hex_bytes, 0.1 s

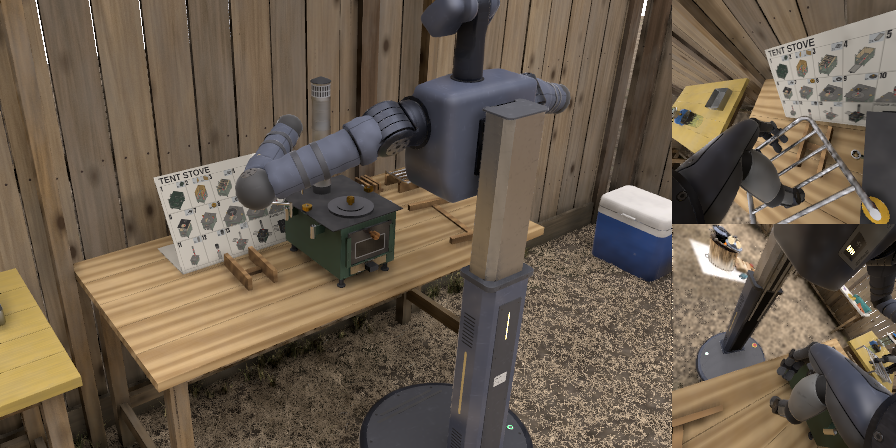R 346 810 2004, 1 100 -1, -27 -1 -96, 32, tips 15 23 124, 24 70 125, 6 70 125, -10 40 66, -22 39 59. L -188 838 1794, 16 99 1, 97 -15 -17, 65, tips 15 -2 124, 24 -87 124, 6 -77 123, -10 -43 56, -22 -42 51. Base. Camera 1836, 0 46 89, 100 -1 0

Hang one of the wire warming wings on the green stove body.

800800800800800800AAD8008008008008008008008008008008008008008008007F380F80581182771579F800800800800800800800800800800800800800800800800800800
